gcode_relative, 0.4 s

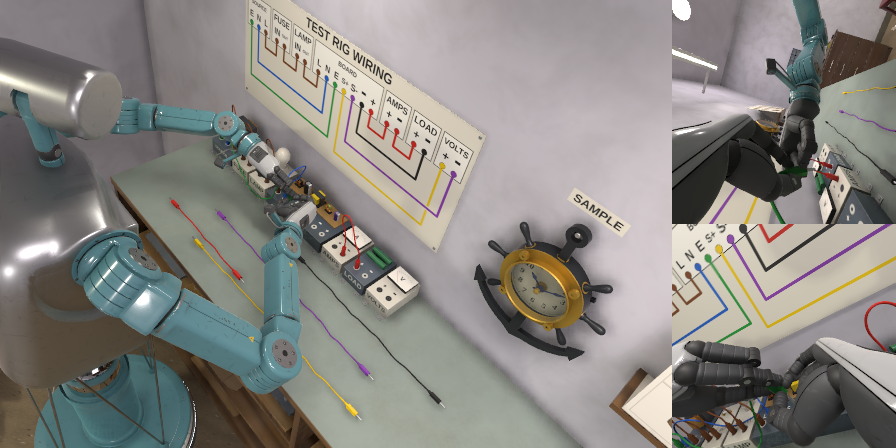R 563 -69 167, 24 92 -31, 97 -26 0, 1, tips 18 35 106, 19 57 108, 7 45 64. L 561 -64 189, 41 -56 -72, 21 83 -52, 2, tips 15 -33 125, 16 -57 126, 6 -43 74. Base. Camera -82 -793 1136, 52 44 -73, 74 -65 13

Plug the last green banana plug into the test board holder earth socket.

T1 G91 G1 X0.0 Y0.0 Z0.0 A0.0 B0.0 C0.0 S0.0
T2 G91 G1 X0.0 Y0.0 Z0.0 A0.0 B0.0 C0.0 S0.0
T2 M100 (thumb) 1.2 -10.2 -3.8
T2 M100 (index) 1.4 10.9 -5.0
T2 M100 (middle) 0.0 0.0 -3.1
